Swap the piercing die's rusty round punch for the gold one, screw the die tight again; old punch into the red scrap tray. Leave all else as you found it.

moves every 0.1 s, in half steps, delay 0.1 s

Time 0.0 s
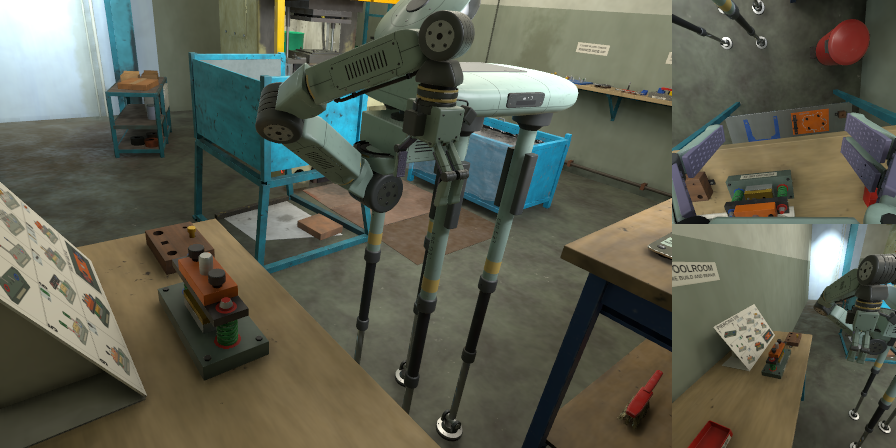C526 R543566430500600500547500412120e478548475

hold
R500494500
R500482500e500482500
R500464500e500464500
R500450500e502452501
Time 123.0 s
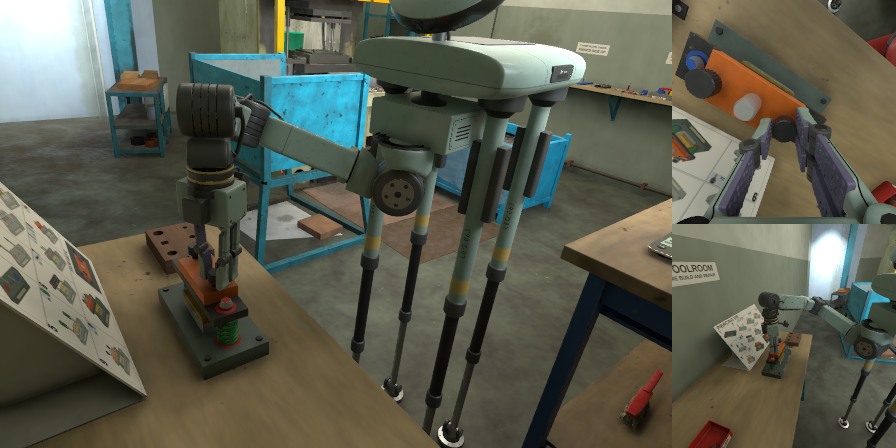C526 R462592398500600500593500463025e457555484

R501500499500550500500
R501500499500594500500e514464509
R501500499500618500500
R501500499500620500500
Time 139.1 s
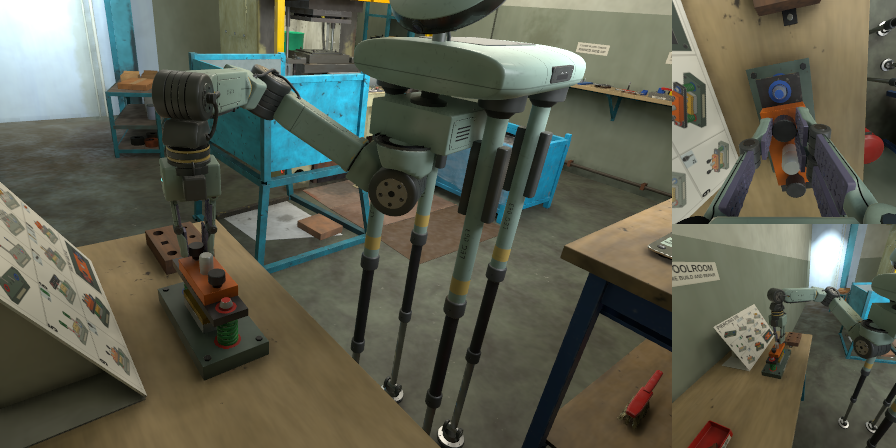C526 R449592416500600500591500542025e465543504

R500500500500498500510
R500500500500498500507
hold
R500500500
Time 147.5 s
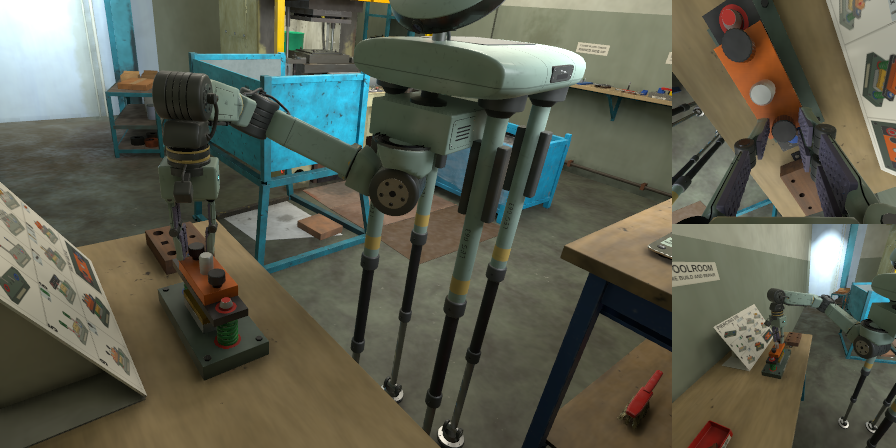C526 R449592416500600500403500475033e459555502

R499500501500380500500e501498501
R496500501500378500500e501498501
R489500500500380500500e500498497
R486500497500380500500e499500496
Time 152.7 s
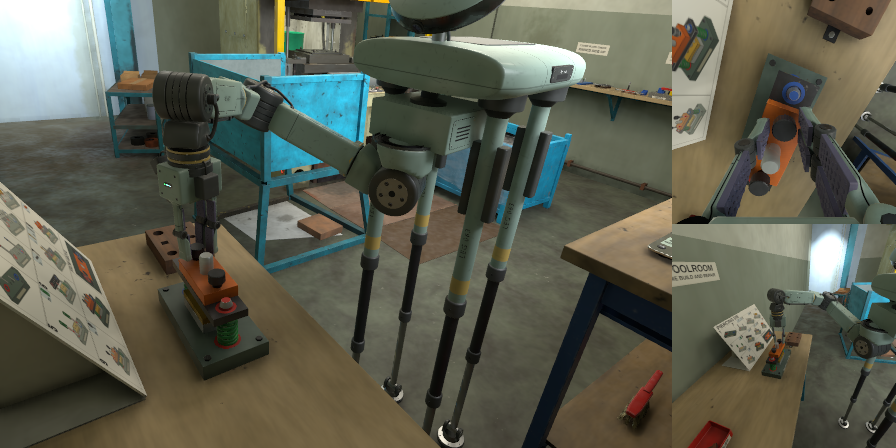C526 R449592416500600500546500589032e461551503

R500500500500378500500e494514497
R500500500500378500500
R500500500500378500500e501496499
R501502499500378500500
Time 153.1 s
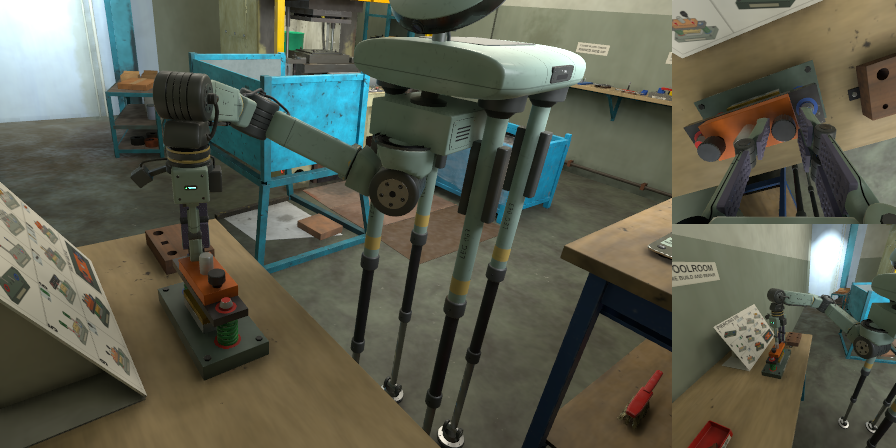C526 R449592416500600500462500592032e459556502

R500500500500378500500e503492500
R500500500500380500500e500498500
R499498501500380500500e503492503
R500500500500378500500e499502499
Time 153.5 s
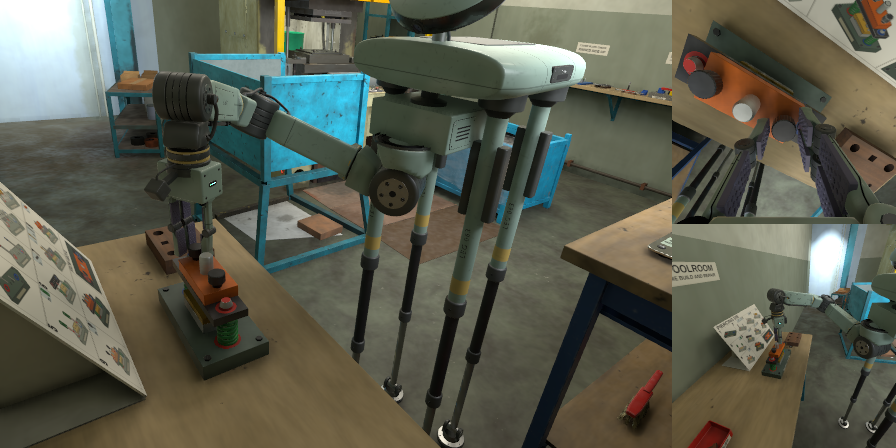C526 R449592416500600500404500529032e459555502

R500500500500380500500e500500500
R501500499500378500500e499504499
R500500500500380500500e501496501
R499500501500378500500e500500500
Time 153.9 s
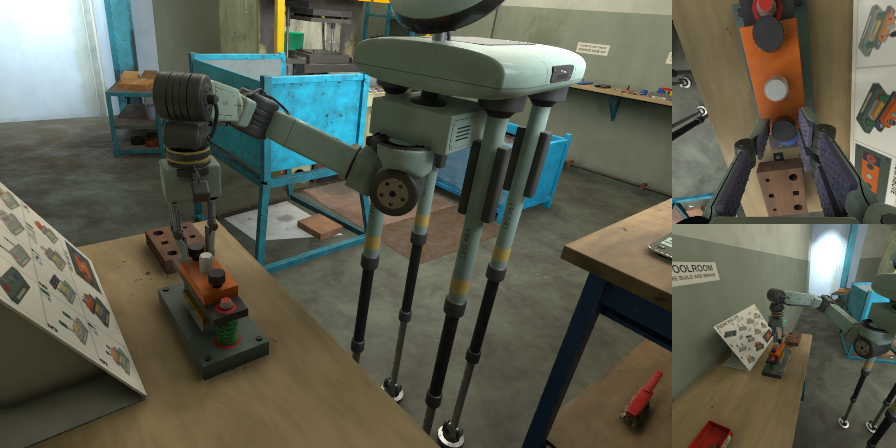C526 R449592416500600500416500445032e459555502

R494500503500380500500e503496503
R489500500500378500500e499504499
R486500497500378500500e500496497
R497500497500378500500e500498497
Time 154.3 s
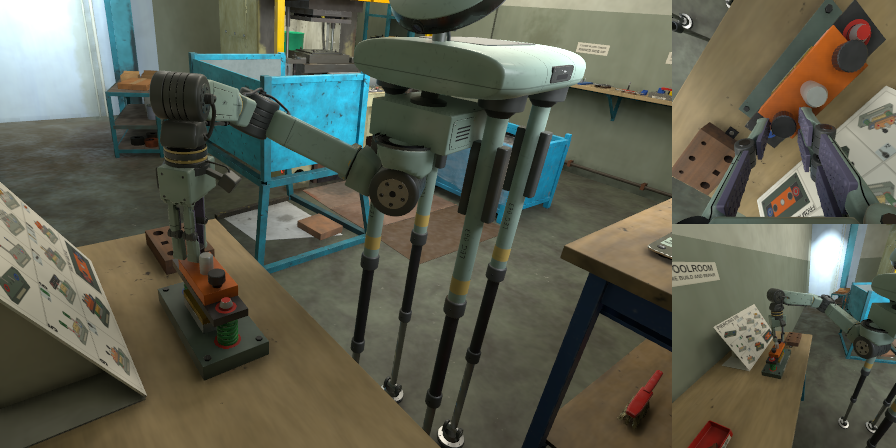C526 R447592416500600500488500401032e459555502

R510500499500378500500e500502500
R514500500500380500500e500502503
R508500500500384500487e497506500
R501500501500428500500
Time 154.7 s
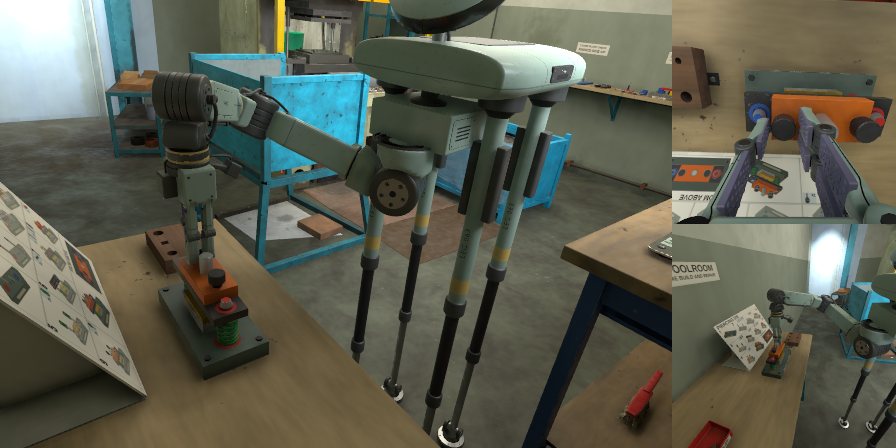C526 R449592416500600500569500427032e459555502

hold
R500500500500496500500
hold
hold
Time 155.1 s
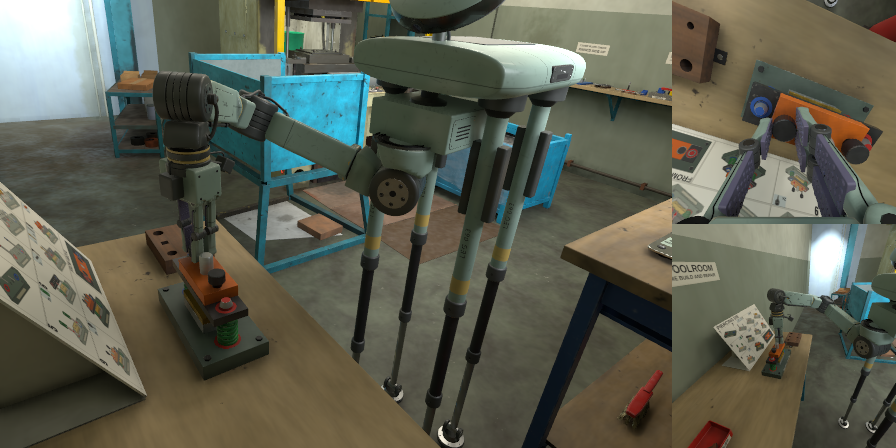C526 R449592416500600500583500444026e459556502

R500500500500508500493
R500500500500548500504
R500500500500594500500
R501500499500616500500
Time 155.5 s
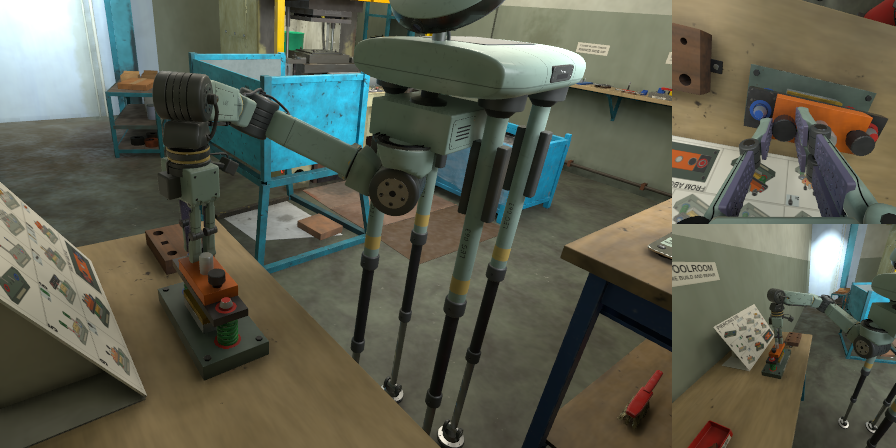C526 R449592416500600500568500427025e459555502

R501500499500622500500
R500500500500620500500
R500500500500622500500e511478503
R500500500500624500500e504494501
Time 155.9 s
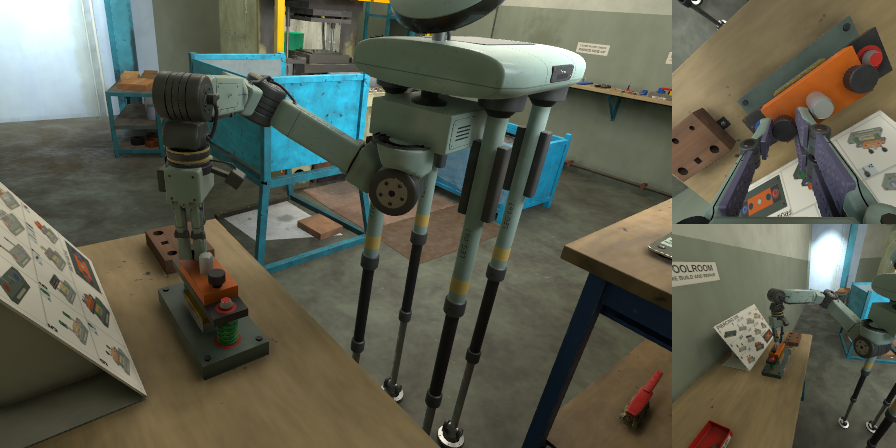C526 R449592416500600500488500401025e463548503

R500500500500622500500e500500500
R500500500500620500500e500498500
R500500500500622500500e501496499
R500500500500622500500e499504499
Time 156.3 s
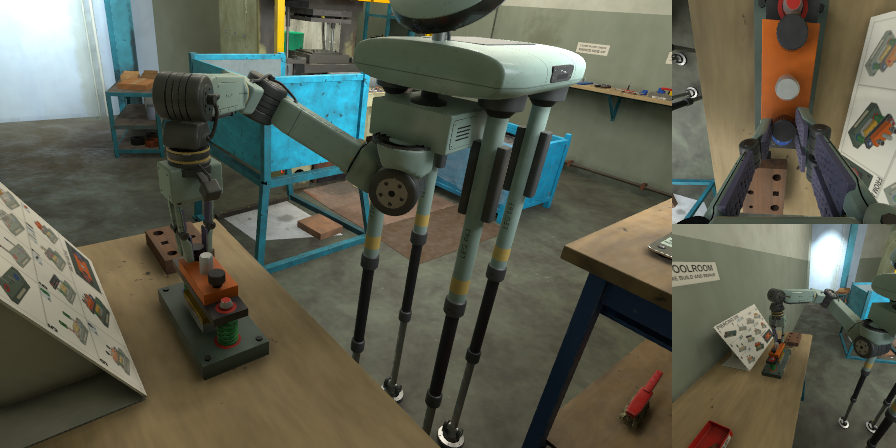C526 R449592416500600500416500446025e463547504

R500500500500620500500e500500500
R500500500500620500500e497504500
R500500500500622500500e503494500
R500500500500624500500e500502500
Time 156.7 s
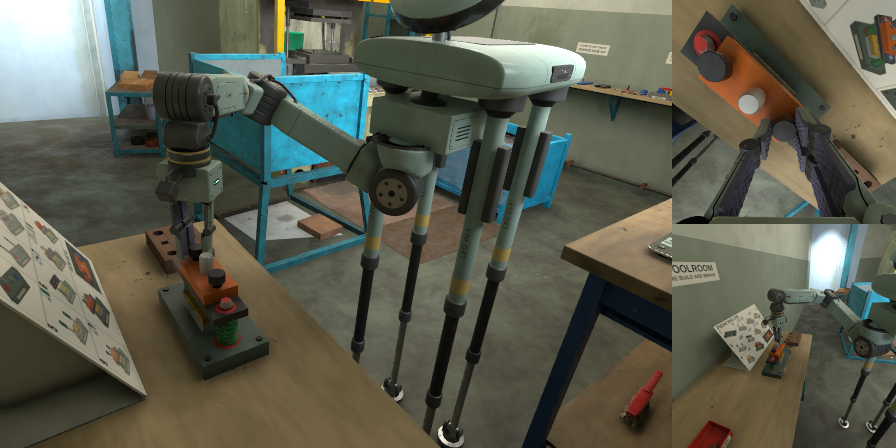C526 R449592416500600500405500530025e463547504

R500500500500622500500e500500500
R500500500500620500500e499502499
R500500500500620500500e497504500
R500500500500620500500e500500500
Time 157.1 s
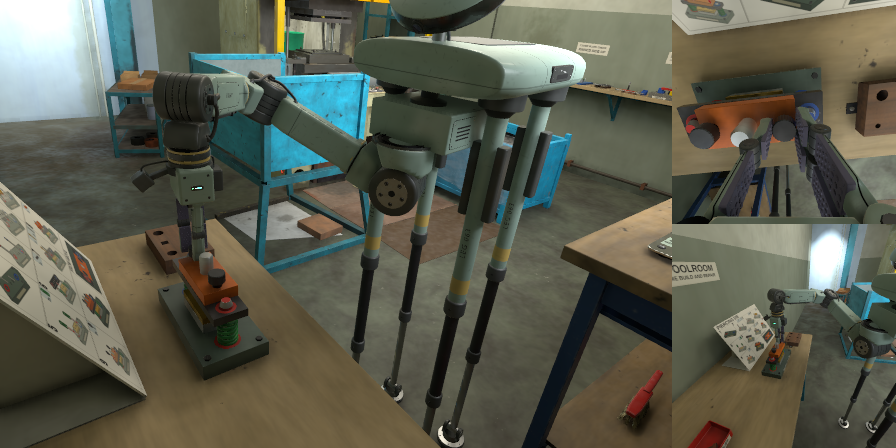C526 R449592416500600500462500593025e463547504

R500500500500622500500e500500500
R500500500500620500500e503496500
R500500500500620500500e497504500
R500500500500620500500e503494500
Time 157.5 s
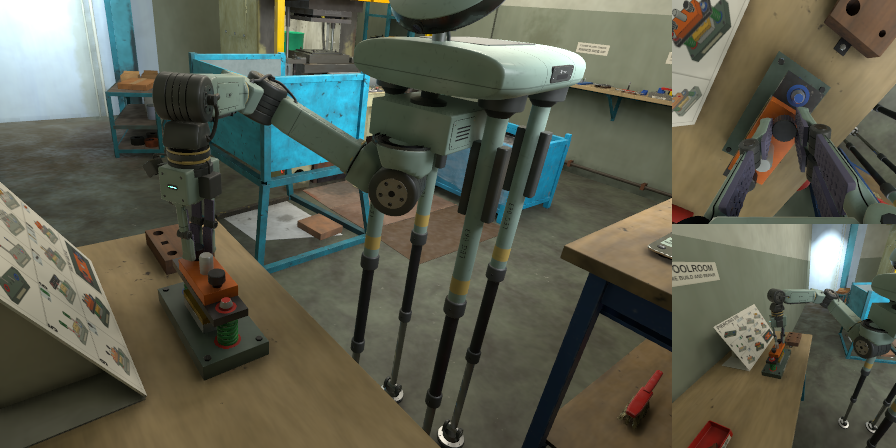C526 R449592416500600500547500589025e463547504

R500500500500614500500
R500500500500574500500
R500500500500528500500
hold
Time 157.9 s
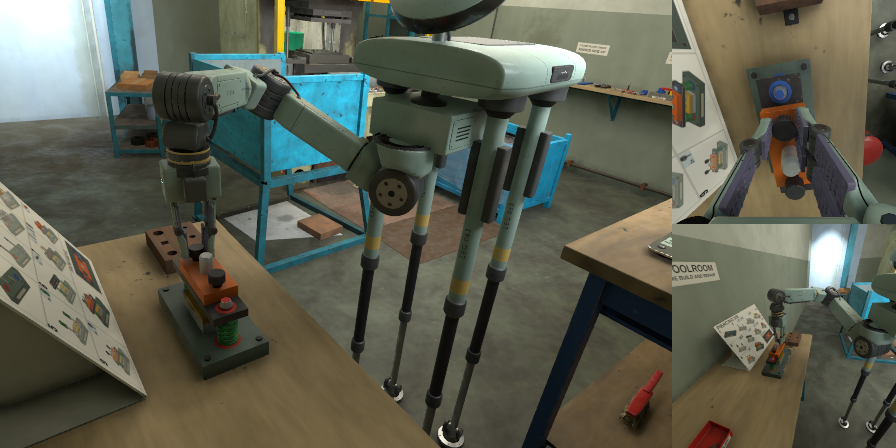C526 R449592416500600500591500542025e465543504

hold
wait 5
R499502499500500500510
R499502499500500500507
hold
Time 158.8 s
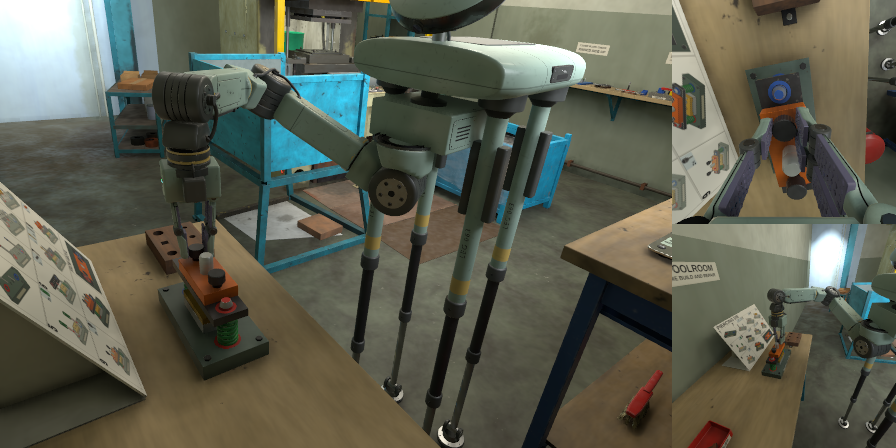C526 R449592416500600500591500541027e465543504

R500500500
R501498501500474500500
R501498501500426500500
R500500500500392500500
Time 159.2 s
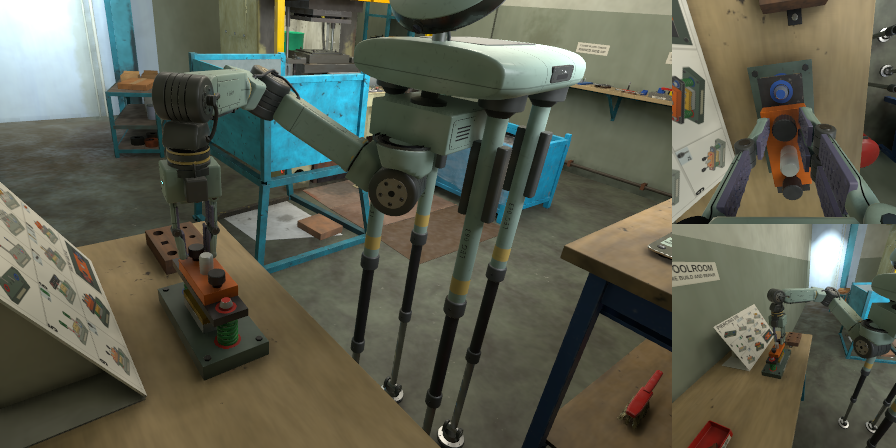C526 R449592416500600500585500553032e465544504

R500502497500380500500e476550493
R501502499500378500500
R500500500500378500500
R500500500500380500500e493516496
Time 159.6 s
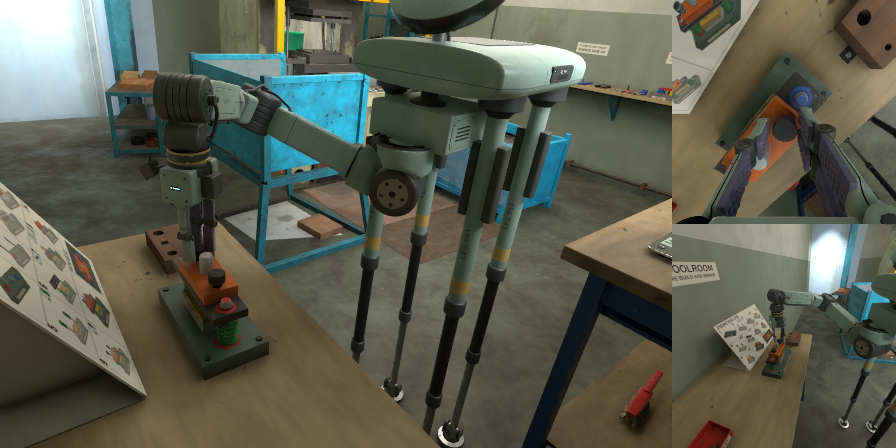C526 R449592415500600500515500599032e460553503

R500500500500378500500e496508496
R500500500500380500500e501494499
R500500500500380500500e500500500
R500500500500378500500e503492500
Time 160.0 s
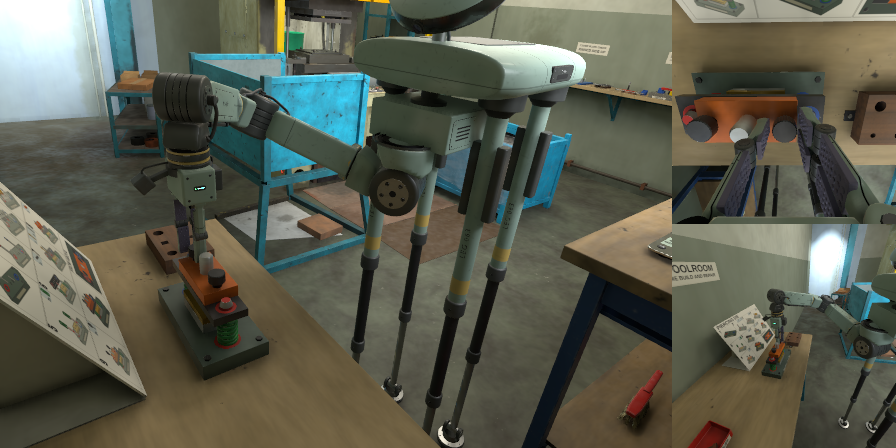C526 R449592416500600500434500575032e459555502

R500500500500380500500e499502499
R500500500500378500500e499502499
R500500500500378500500e499504499
R500500500500380500500e501496501
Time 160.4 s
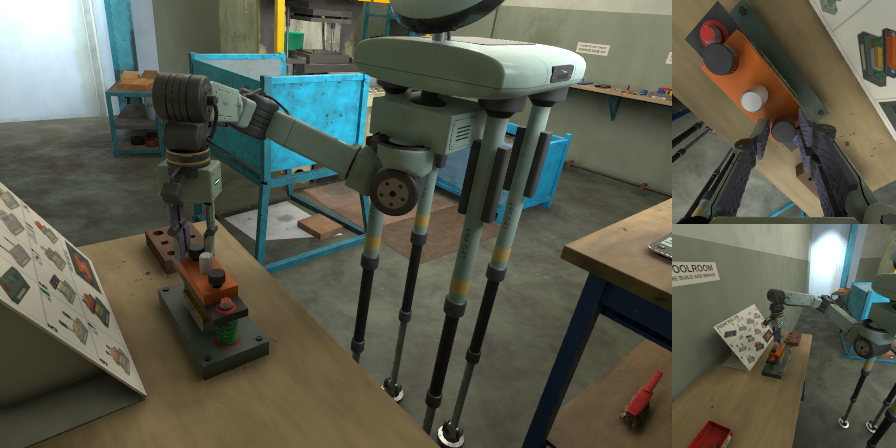C526 R449593416500600500400500497032e459556502

R500500500500378500500e501498501
R499500501500380500500e501496501
R497500500500378500500e501498501
R492500500500380500500e497506497
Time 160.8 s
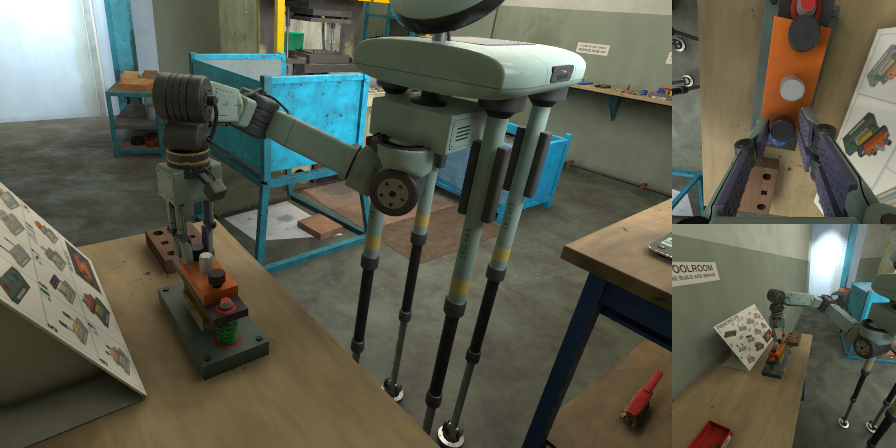C526 R449592416500600500439500421032e459555502

R487500498500382500500e499502496
R492500497500378500500e499502496
R504500499500380500500e503492500
R511500500500378500500
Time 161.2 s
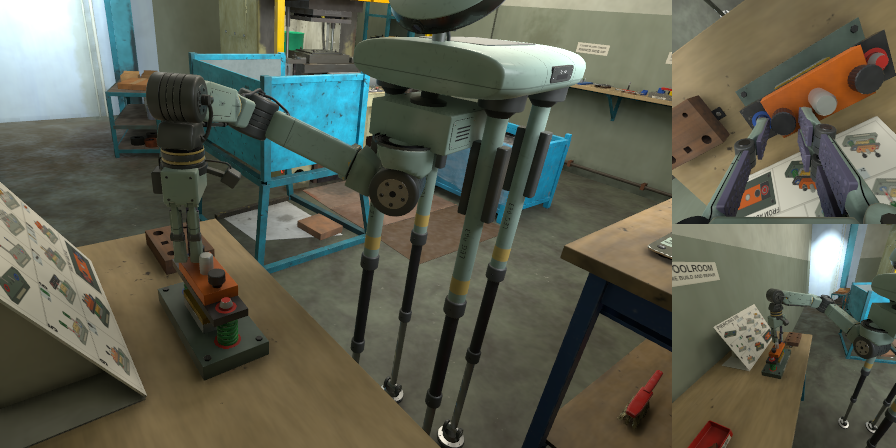C526 R447592415500600500521500402032e459555502

R510500501500378500500e501498504
R506500500500406500483e503494503
R501500501500452500500
R501500501500486500500
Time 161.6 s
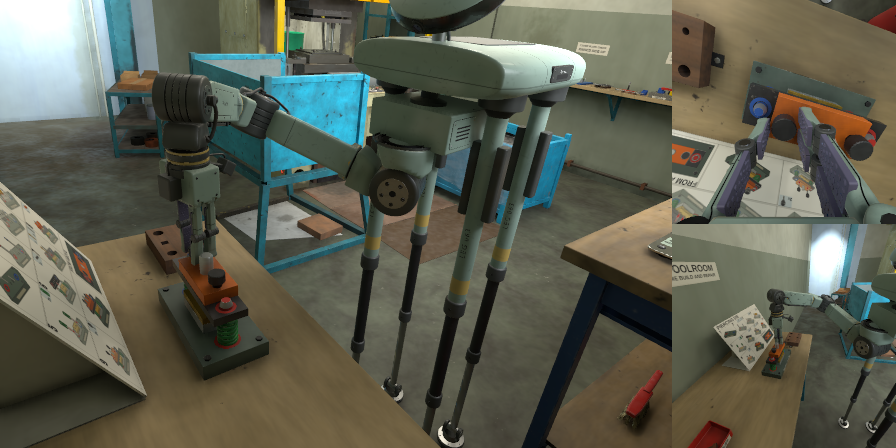C526 R449592415500600500581500442030e459555502

hold
hold
hold
hold
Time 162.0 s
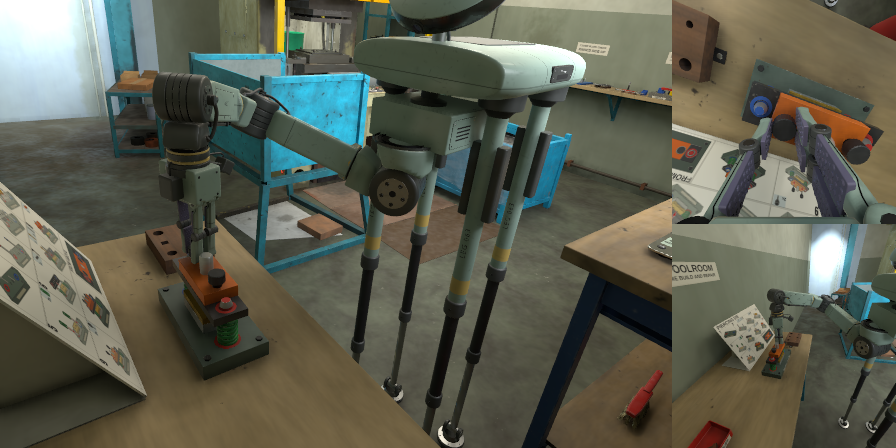C526 R449592416500600500583500444025e459555502

hold
R500500500500526500500
R500500500500572500500
R501500499500608500500
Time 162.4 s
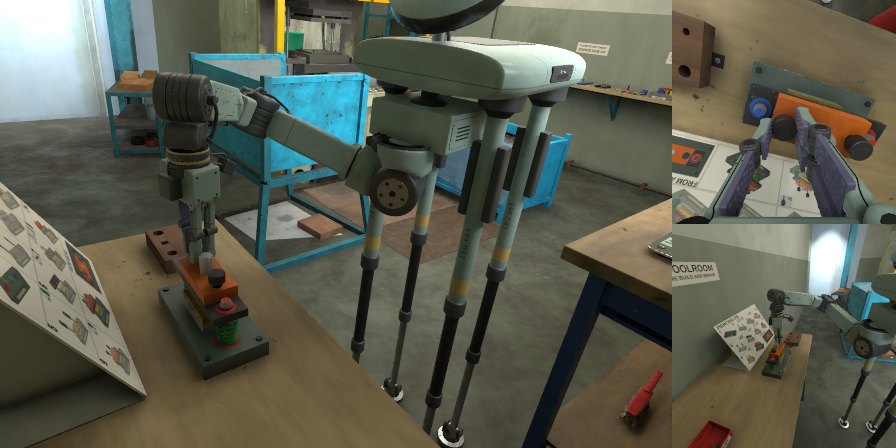C526 R449592416500600500574500433025e460555502

R501500499500620500500e521454507
R501500499500622500500e516468504
R501500499500622500500e507484501
R501500499500618500500e501496499
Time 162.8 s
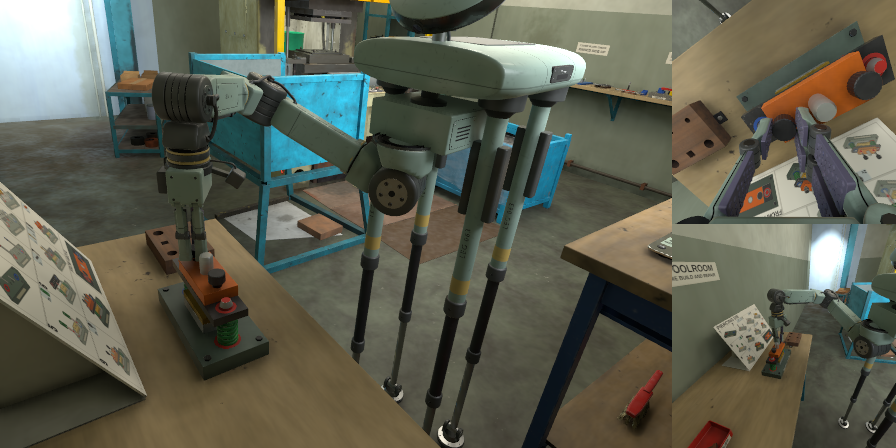C526 R449592416500600500497500400025e463547503

R501500499500620500500e501496499
R500500497500622500500e497506497
R500500497500622500500e499500499
R500500497500624500500e496506499
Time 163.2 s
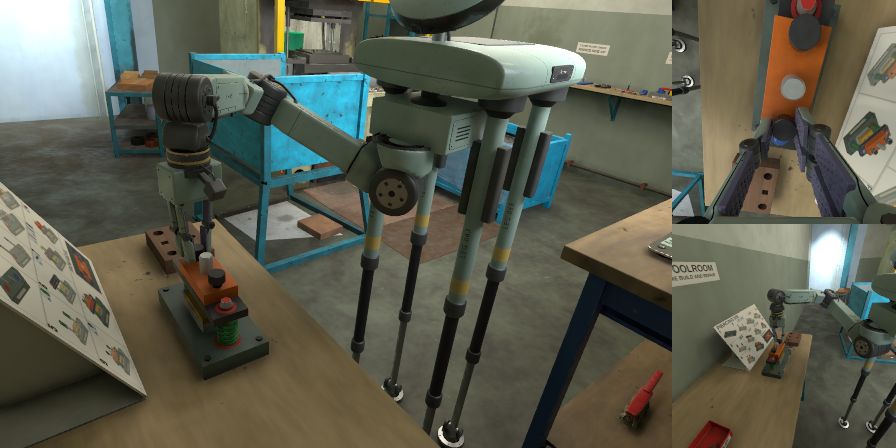C526 R449592416500600500423500437025e463547504

R500500497500624500500
R500500497500620500500e500502500
R500500497499620501500e497506500
R500500497499622501500e496508499
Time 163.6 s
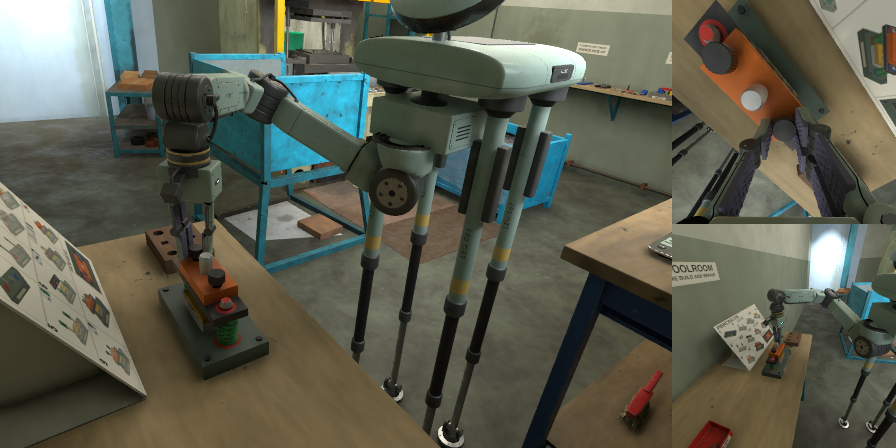C526 R449592416500600500402500520025e464546504

R499500496500620500500e501498499
R497500497500622500500e501498499
R497500497500622500500e497506500
R499500499499620501500e500500500
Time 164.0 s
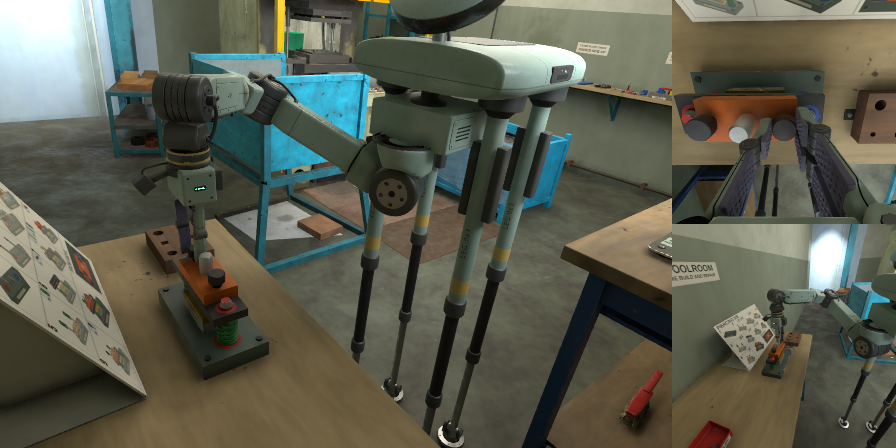C526 R449593416501600500452500588025e463547503

R499500499499620501500e500500500
R499500499500624500500e501496499
R499500499500624500500e497504497
R499500499500622500500e503494500
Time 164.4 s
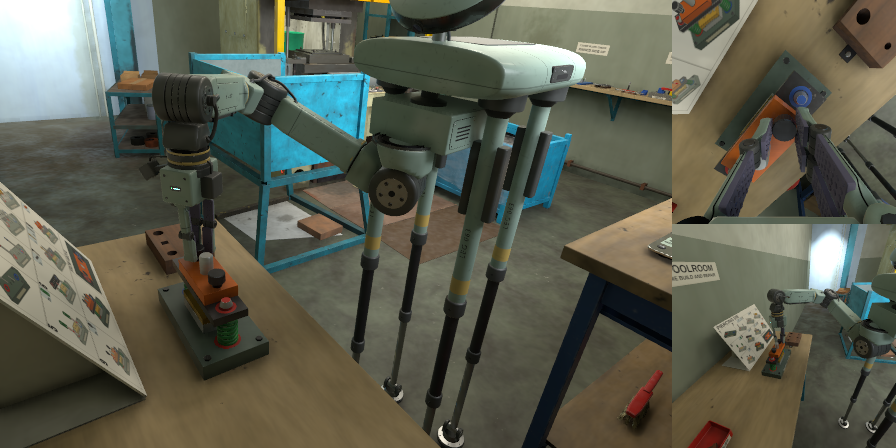C526 R449593416500600500536500593026e463547503

R499500499500624500500e500500500
R500500500500598500500e500500500
R500500500500554500500
hold
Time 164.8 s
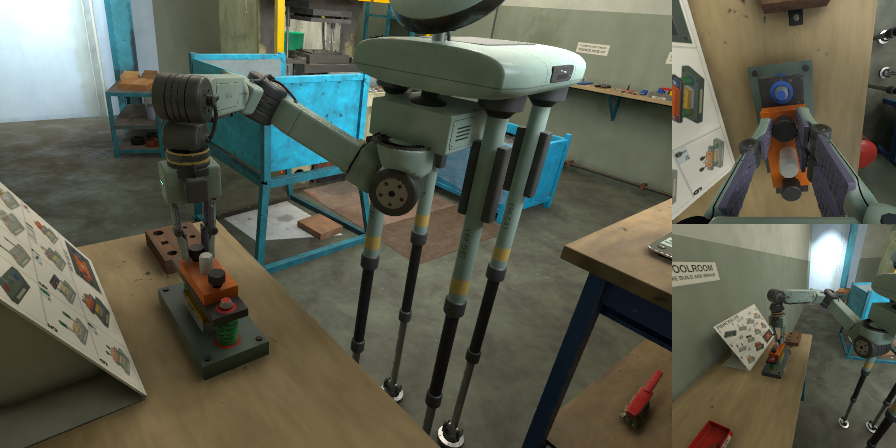C526 R449593416500600500589500545026e463547503

hold
R500500497500502500510
R500500497500502500507
hold
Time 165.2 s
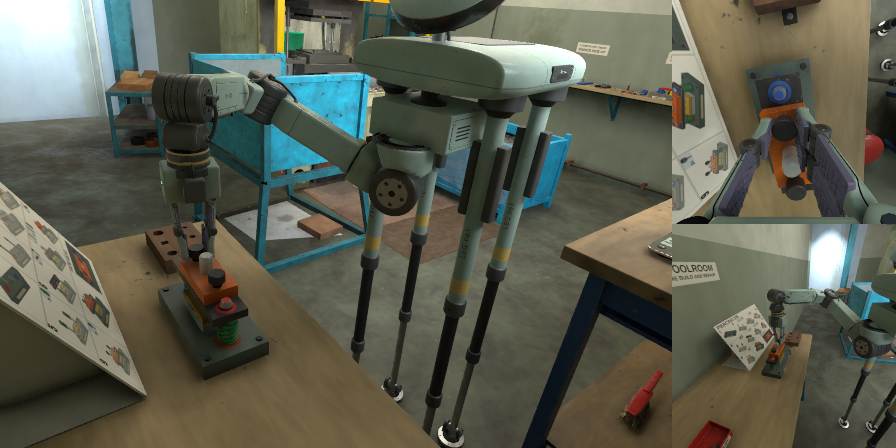C526 R449593415500600500591500542028e463546503

hold
R500496503
R501478501
R501456501500500500538
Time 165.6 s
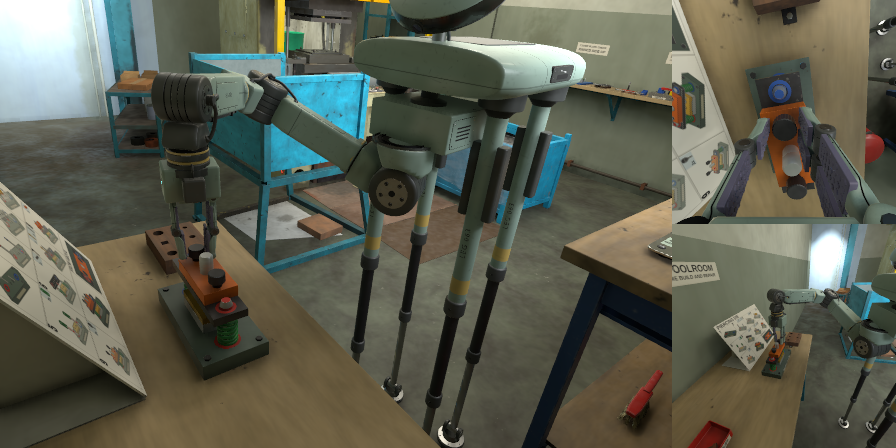C526 R449592416500600500591500542032e463546503

R506446503500496500500
R515450510500488500500
R532466524500474500500
R551486537500460500500
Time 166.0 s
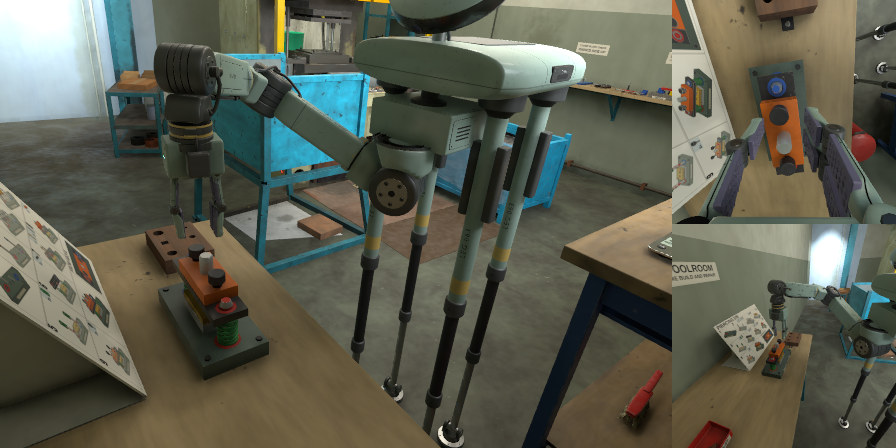C526 R451582417500600500588500547049e466542503

R565496546500450500500e503522545
R566500547500448500500
R556502540501456499500
R544502530501466499500
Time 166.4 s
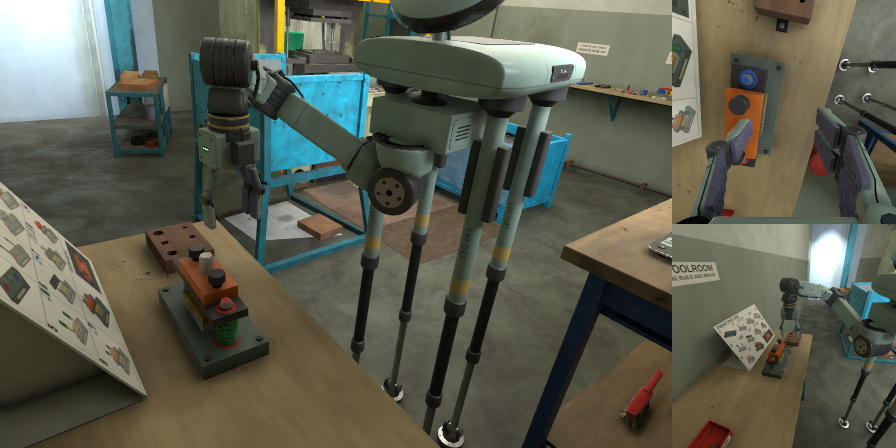C526 R464581426499600499567501574070e467545512

R525500517501480499500
hold
hold
hold
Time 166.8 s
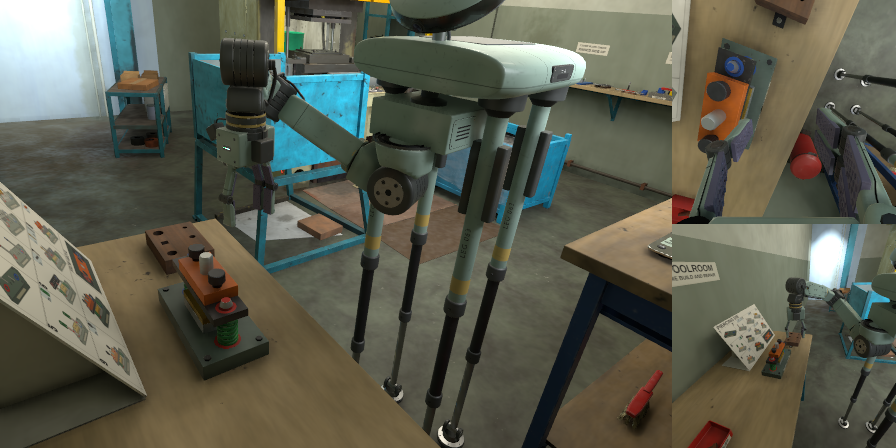C526 R468581429500600500558500582070e467547515

hold
hold
hold
hold
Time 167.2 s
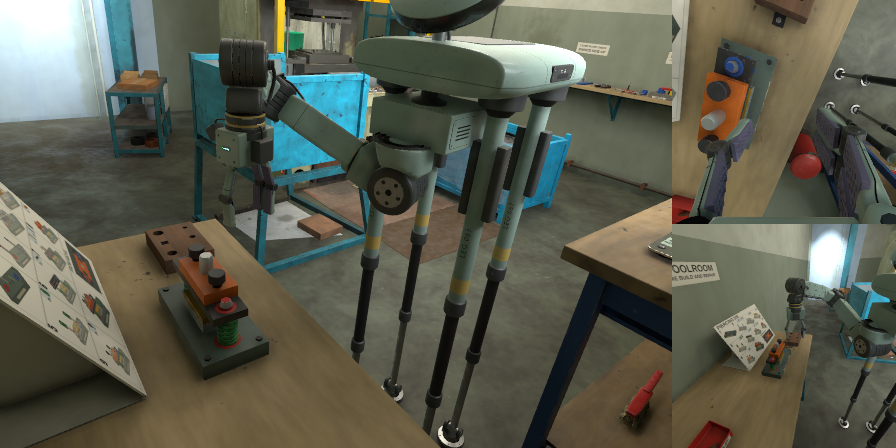C526 R468581429500600500558500582070e467547515

hold
hold
hold
hold
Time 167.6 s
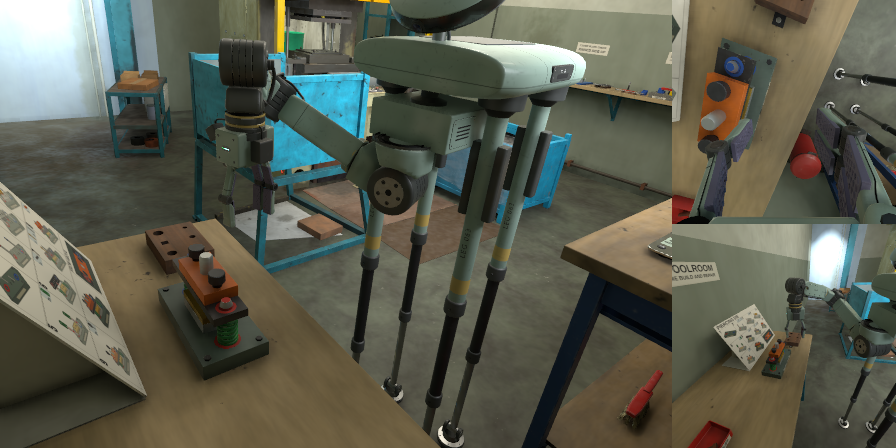C526 R468581429500600500558500582070e467547515

done
